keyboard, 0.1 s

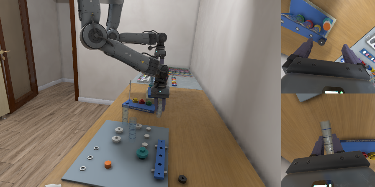R 129 366 875, 9 99 5, -96 8 26, 29. L 150 206 1336, 0 100 0, -27 0 96, 94. Base. Camera 428, 2 31 95, 100 -6 0

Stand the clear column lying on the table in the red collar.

R> a5 r3 w7 i4 e1 l1 x5
